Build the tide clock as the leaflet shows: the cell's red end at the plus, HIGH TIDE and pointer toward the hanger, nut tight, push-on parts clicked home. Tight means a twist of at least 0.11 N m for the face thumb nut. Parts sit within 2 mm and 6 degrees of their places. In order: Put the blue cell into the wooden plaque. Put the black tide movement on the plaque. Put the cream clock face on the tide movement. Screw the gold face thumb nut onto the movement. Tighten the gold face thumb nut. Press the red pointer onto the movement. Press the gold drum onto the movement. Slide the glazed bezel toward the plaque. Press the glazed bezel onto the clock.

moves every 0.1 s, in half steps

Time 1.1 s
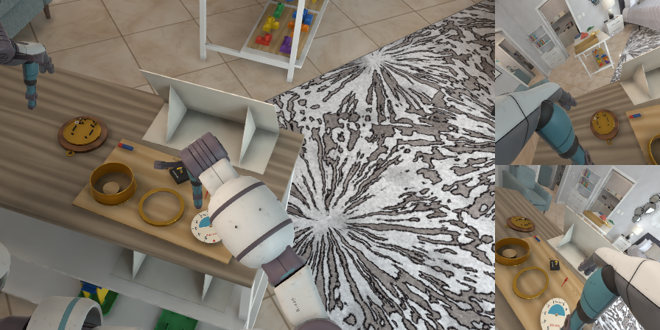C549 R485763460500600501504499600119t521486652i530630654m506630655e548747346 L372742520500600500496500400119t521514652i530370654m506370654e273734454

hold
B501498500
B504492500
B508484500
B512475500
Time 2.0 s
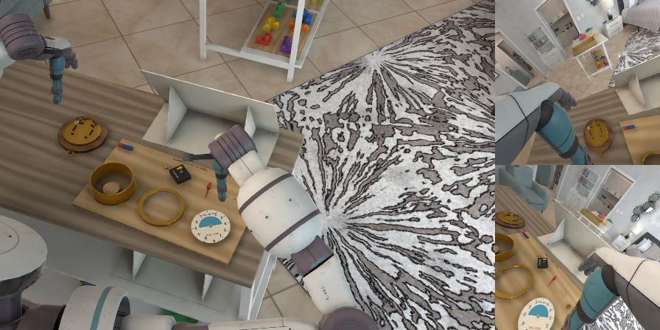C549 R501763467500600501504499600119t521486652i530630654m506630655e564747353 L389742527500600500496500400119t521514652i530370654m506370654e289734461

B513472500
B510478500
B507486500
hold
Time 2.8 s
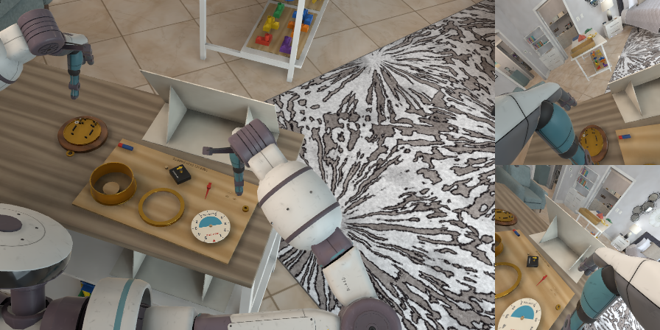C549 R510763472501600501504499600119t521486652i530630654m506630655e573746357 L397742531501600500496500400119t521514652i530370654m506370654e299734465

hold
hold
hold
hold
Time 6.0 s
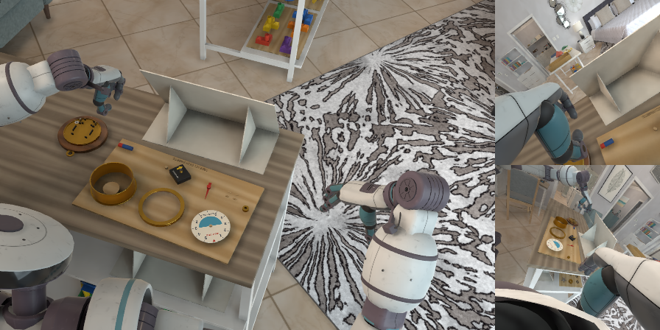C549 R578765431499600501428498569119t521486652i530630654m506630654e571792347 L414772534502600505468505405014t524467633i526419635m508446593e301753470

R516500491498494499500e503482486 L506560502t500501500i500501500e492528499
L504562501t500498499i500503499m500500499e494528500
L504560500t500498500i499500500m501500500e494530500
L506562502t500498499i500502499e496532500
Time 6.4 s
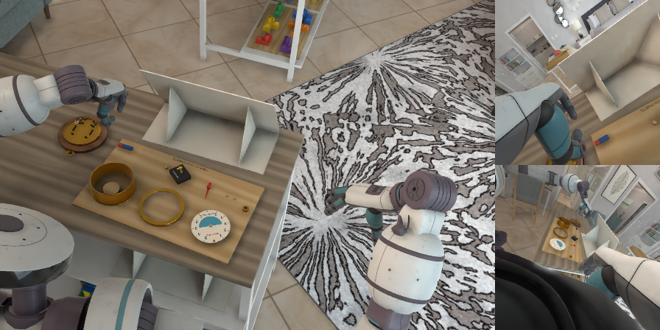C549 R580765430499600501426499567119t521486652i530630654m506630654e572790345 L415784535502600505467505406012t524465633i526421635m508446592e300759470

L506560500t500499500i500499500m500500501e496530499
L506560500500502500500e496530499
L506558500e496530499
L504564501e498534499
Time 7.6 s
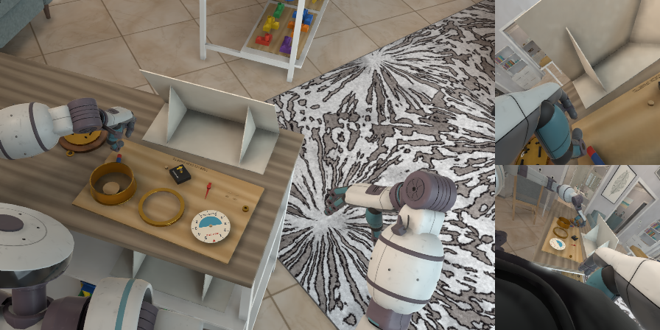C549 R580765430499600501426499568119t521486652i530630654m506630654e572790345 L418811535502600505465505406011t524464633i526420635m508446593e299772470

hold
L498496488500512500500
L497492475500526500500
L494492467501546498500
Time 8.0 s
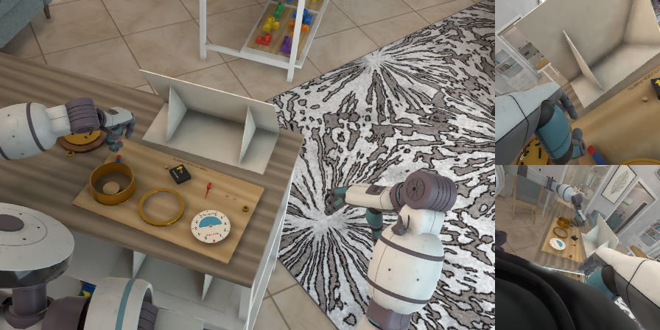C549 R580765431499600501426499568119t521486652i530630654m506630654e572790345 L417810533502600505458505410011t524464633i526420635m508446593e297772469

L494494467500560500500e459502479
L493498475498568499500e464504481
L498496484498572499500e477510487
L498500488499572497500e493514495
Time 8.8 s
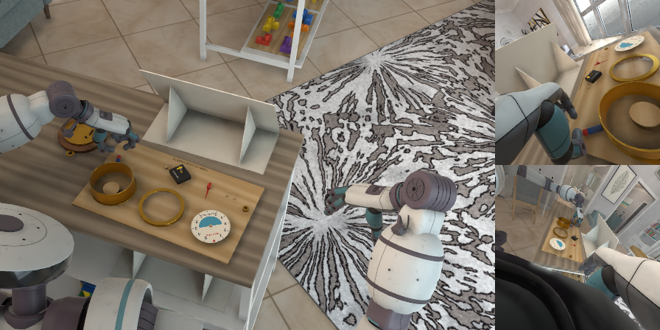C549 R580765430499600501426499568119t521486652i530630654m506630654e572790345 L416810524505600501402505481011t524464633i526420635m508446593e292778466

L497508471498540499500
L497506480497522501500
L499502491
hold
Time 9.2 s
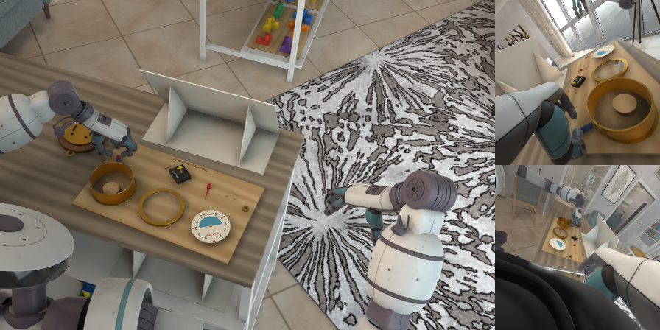C549 R580765430499600501426499568119t521486652i530630654m506630654e572790345 L415811520506600500400506500011t524464633i526420635m508446593e293781466

hold
L500500500500500500500
L500506500
L499516497500498500500
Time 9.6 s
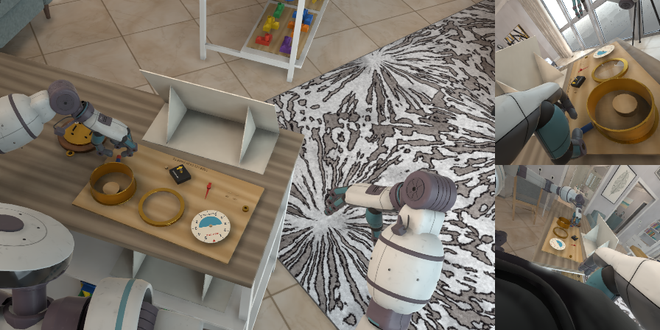C549 R580765430499600501426499568119t521486652i530630654m506630654e572790345 L415811520506600500400506500011t524464633i526420635m508446593e293781466

L499526497e493506495
L499528497
L501526498
L501524498501500498500
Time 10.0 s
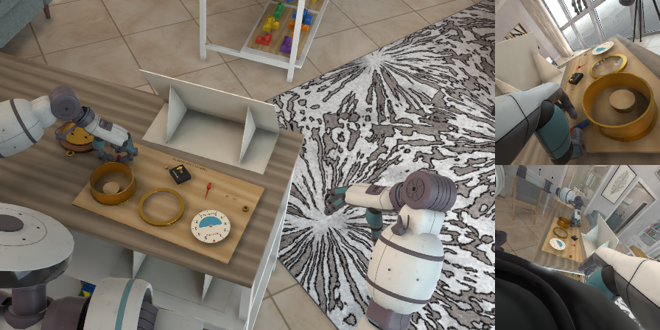C549 R580765430499600501426499568119t521486652i530630654m506630654e572790345 L415816519505600500400505499011t524464633i526420635m508446593e293783465

L500518500
hold
hold
hold
Lt500497500i500503500
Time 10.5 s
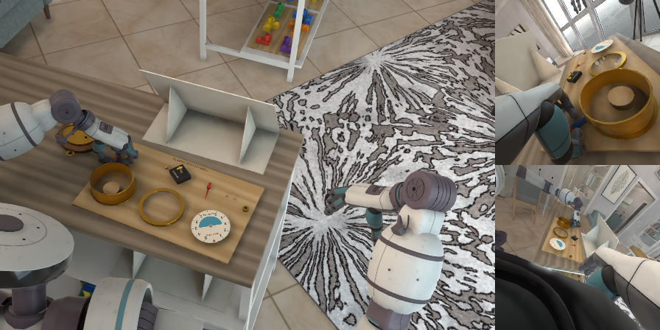C549 R580765430499600501426499568119t521486652i530630654m506630654e572790345 L415819519506600500400506499011t524464633i526420635m508446593e292784465

Lt500495500i500504500
Li500504500
Li500504500
Lt500498500i500504500
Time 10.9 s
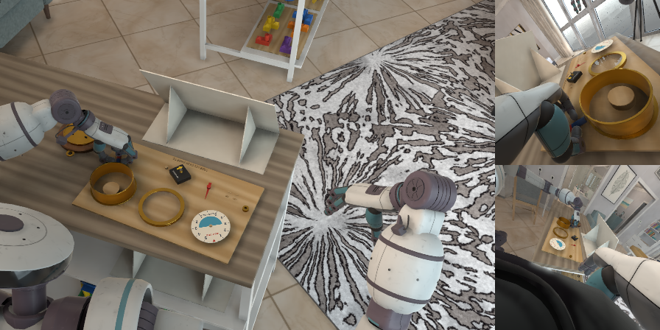C549 R580765430499600501426499568119t521486652i530630654m506630654e572790345 L415819519506600500400506499005t524460633i526424635m508446593e292784465

Lt500498500i501504500
Lt500497500i501504500
Lt500497500i501504500
Lt500501500i499500500
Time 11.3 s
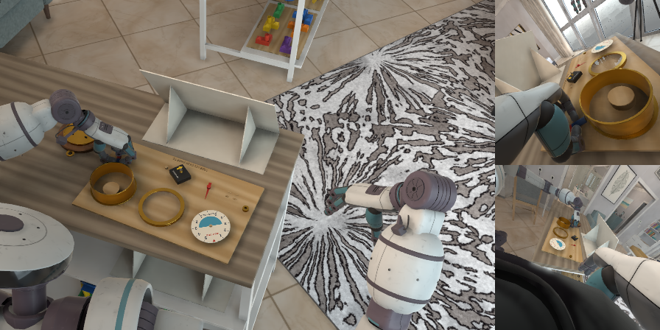C549 R580765430499600501426499568119t521486652i530630654m506630654e572790345 L415819519506600500400506499000t524458633i527428635m508446593e292784465

Lt500499499i500501499m500500498
Lt500498498i500502498m500501496
hold
L500498500t500497499i500503499m500500496
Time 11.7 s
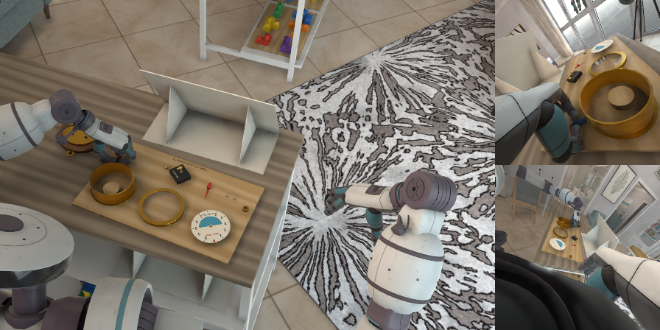C549 R580765430499600501426499568119t521486652i530630654m506630654e572790345 L415819519506600500400506499000t524458632i527429634m508447590e292784465

L500492500m500500496
L500482500m500500496
L500474500t501497499m500500496
L500470500m500500496
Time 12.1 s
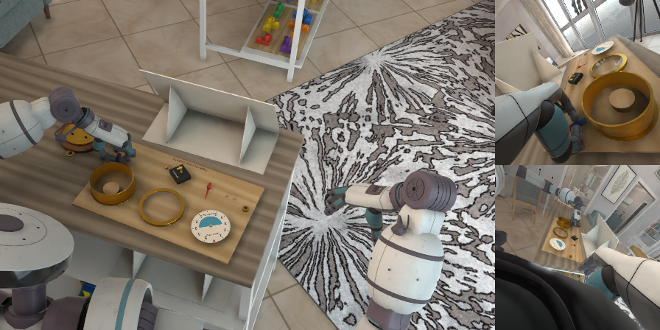C549 R580765430499600501426499568119t521486652i530630654m506630654e572790345 L415816519506600500400506499000t524457633i527429635m508446585e292783465

L500470500
L500478500m500499497
hold
L500498500
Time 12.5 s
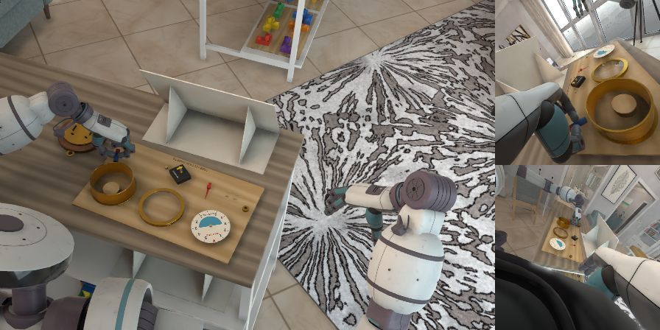C549 R580765430499600501426499568119t521486652i530630654m506630654e572790345 L415811519506600500400506499000t524457633i527429635m509446581e293781465

hold
hold
L491494511500494500500e493490497
L481488525500486500500e487484495
L468480543500474500500e480478492
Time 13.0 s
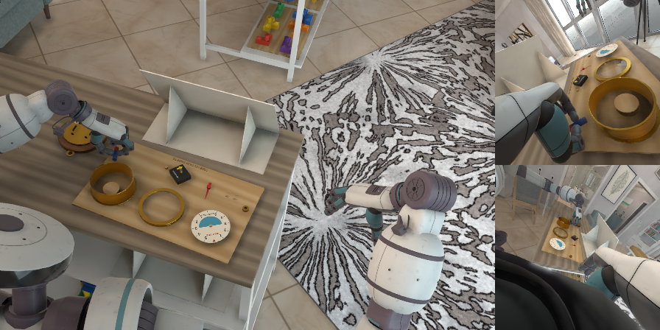C549 R580765430499600501426499568119t521486652i530630654m506630654e572790345 L414810522506600500400506494000t524457633i527429635m509445581e291780465

L457478554500462500500e476476490
L450478564500448500500e467470485
L450486564500436500500
L453492559502430501500
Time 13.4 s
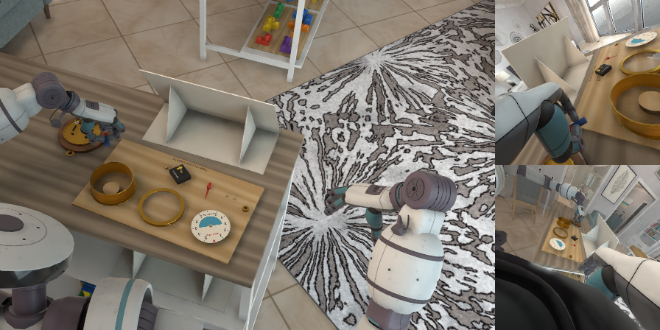C549 R580765430499600501426499568119t521486652i530630654m506630654e572790345 L404806534505600501408505462000t524457633i527429635m509445581e286774462

L457498554502428501500
L459498553502428501500
L461502553502428501500
L461506555502434501500e503484503
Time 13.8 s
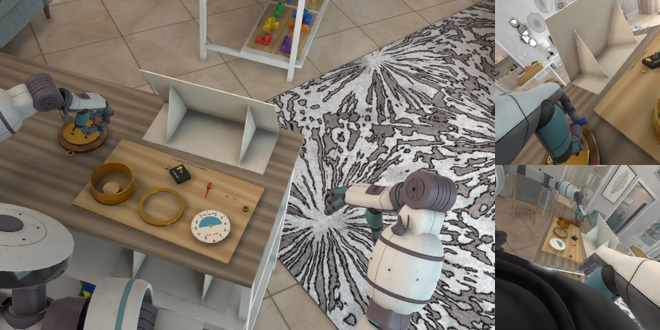C549 R580765430499600501426499568119t521486652i530630654m506630654e572790345 L397806543504600502433505426000t524457633i527429635m509445581e283771461

L458512556502442501500e507488505
L459516555502454501500e509494506
L463518550502464501500
L468520541501474503500
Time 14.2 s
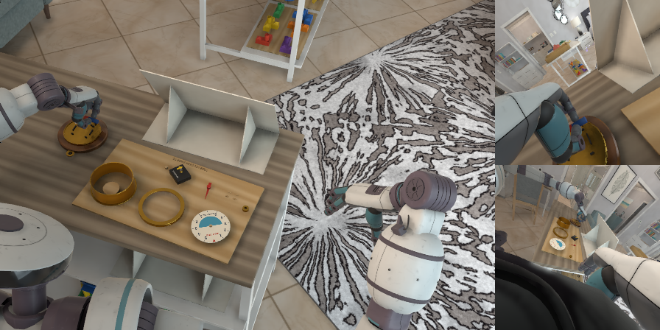C549 R580765430499600501426499568119t521486652i530630654m506630654e572790345 L388809554503600504465505407000t524457633i527429635m509445581e284770461

L477516532501482503500
L488510519
L495504507502496501500
hold
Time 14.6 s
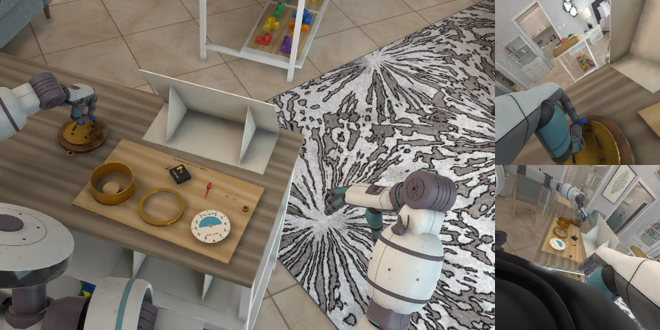C549 R580765430499600501426499568119t521486652i530630654m506630654e572790345 L384811560502600504475504403000t524457633i527429635m509445581e285771462

hold
hold
L498502499
L494506500502498501500
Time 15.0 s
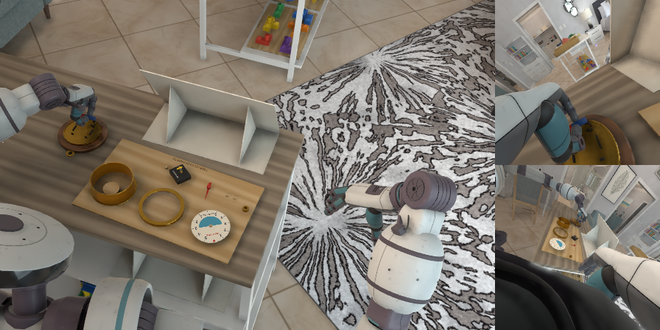C549 R580765430499600501426499568119t521486652i530630654m506630654e572790345 L384812560502600505475505403000t524457633i527429635m509445581e285771462

hold
hold
hold
hold
L502502501503500510500
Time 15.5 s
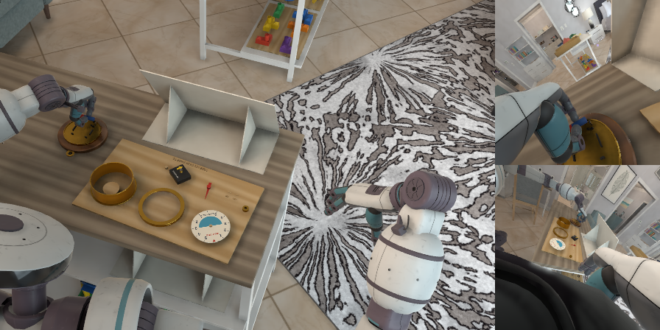C549 R580765430499600501426499568119t521486652i530630654m506630654e572790345 L383812560502600505476506403000t524457633i527429635m509445581e284771462

L500504500504500517500
L502506501503500514500
L500508500501500507500
L500506500
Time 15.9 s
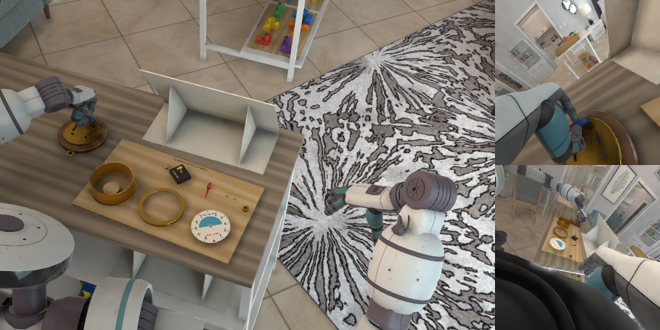C549 R580765430499600501426499568119t521486652i530630654m506630654e572790345 L383813560493600507476505403000t524457633i527429635m509445581e287770463

hold
L502500501
L504500500
hold
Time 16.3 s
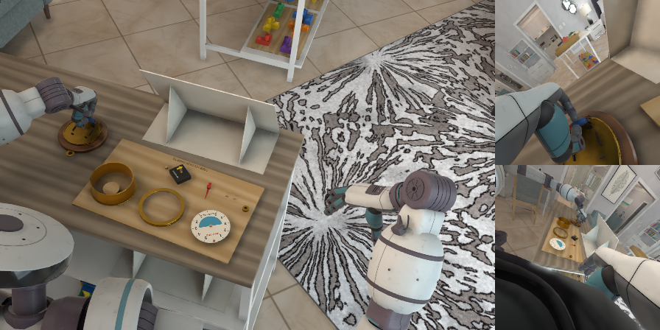C549 R580765430499600501426499568119t521486652i530630654m506630654e572790345 L383814560493599507476505403000t524457633i527429635m509445581e287770463

L503502499
L500506500500500496500
L498510499497500490500
L496514500496500488500
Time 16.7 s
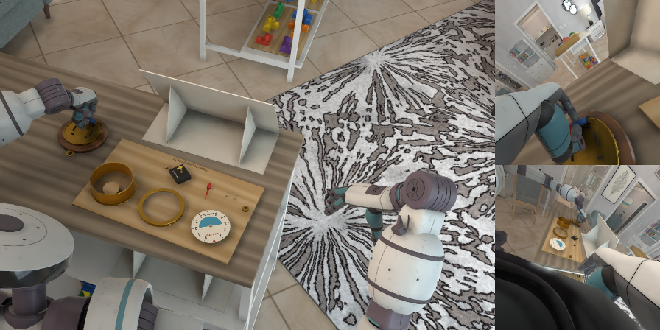C549 R580765430499600501426499568119t521486652i530630654m506630654e572790345 L383815560496600507476506403000t524457633i527429635m509445581e286771463

L496514500496500488500
hold
hold
hold
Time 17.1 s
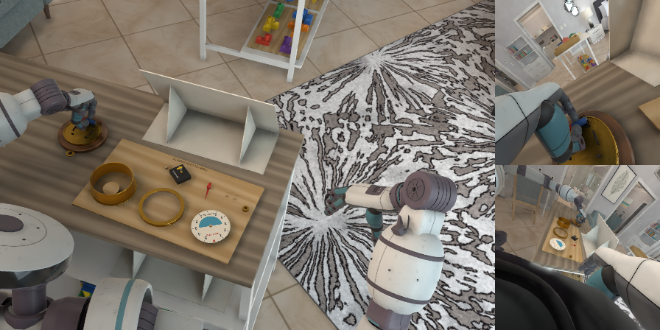C549 R580765430499600501426499568119t521486652i530630654m506630654e572790345 L383816560501600505476505403000t524457632i527429635m509445581e285773462

Lt500498500
Lt500499500i500501500
Lt500501500i500499500
L499496502e498492499
L499486502t500501500i500499500e501484503
L499478502
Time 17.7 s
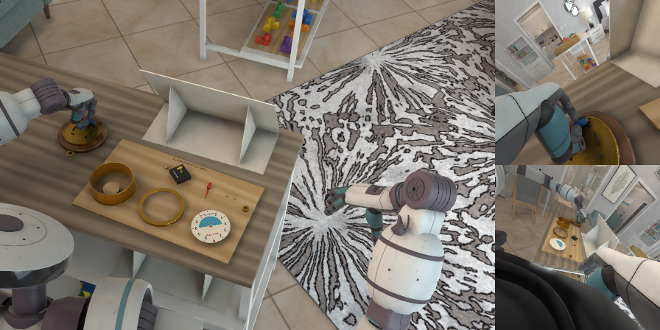C549 R580765430499600501426499568119t521486652i530630654m506630654e572790345 L383815560501600505476505403001t524458632i527428635m509445581e284772462

L500478500
L500486500500498500500i500498500m500501504
L500494500m500500507
Lt500500501m500500508
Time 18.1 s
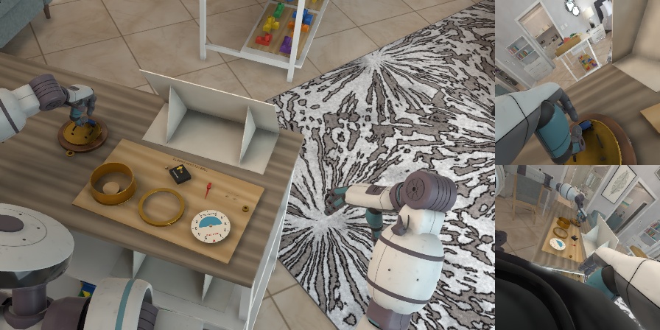C549 R580765430499600501426499568119t521486652i530630654m506630654e572790345 L383812560501600505477505403002t524458632i527427635m509446583e285771462

Lt500498501i500501501m500500509
Lt500495501i500504501m500500506
Lt500495500
Lt500495500i501505500
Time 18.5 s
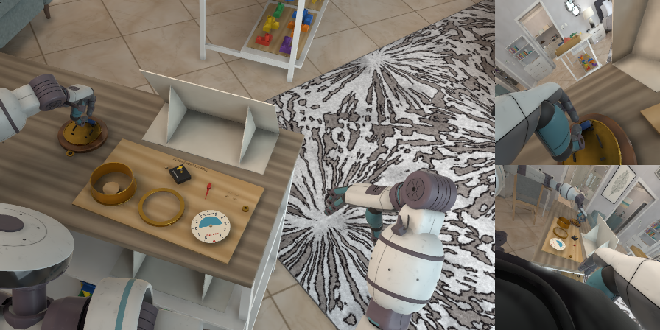C549 R580765430499600501426499568119t521486652i530630654m506630654e572790345 L383812560501600505477505403000t524455633i527429636m509446593e285771462

Lt500496500i501506500
hold
L500502500t500496500
L500508500t500499499i500502499m500500499
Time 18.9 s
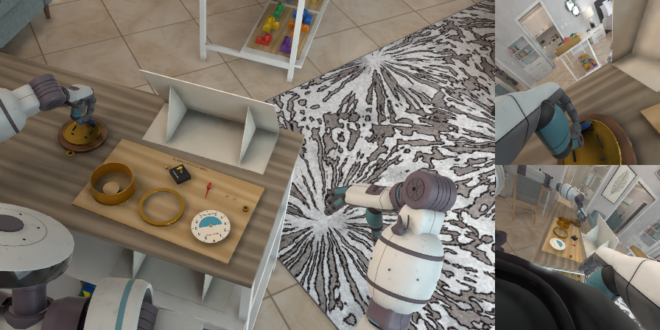C549 R580765430499600501426499568119t521486652i530630654m506630654e572790345 L383812560501600505477505403000t524452634i528434636m509446593e285771462

L500516500t500498498i500503498m500500497
L500522500t500498498m500501496
L500522500t501497499i501504498m500500496
L500504500m500500496
